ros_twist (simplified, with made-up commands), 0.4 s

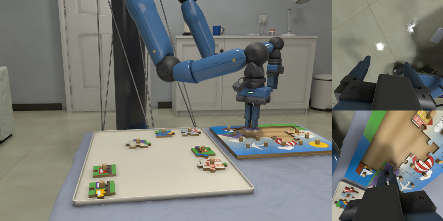R 555 -216 52, 0 0 -100, 100 -9 0, 11. L 473 428 72, 0 0 -100, 0 -100 0, 94. Base. Camera 810 -1152 322, -51 82 -24, 85 53 0

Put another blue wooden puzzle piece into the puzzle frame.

right_twist: {linear: {x: -0.001, y: -0.001, z: -0.033}, angular: {x: 0.00, y: 0.00, z: 0.00}}
right_gripper: {position: 0.000}
left_twist: {linear: {x: 0.000, y: 0.000, z: 0.000}, angular: {x: 0.00, y: 0.00, z: 0.00}}
left_gripper: {position: 0.094}
cmd_vel: {linear: {x: 0.000, y: 0.000}, angular: {z: 0.000}}
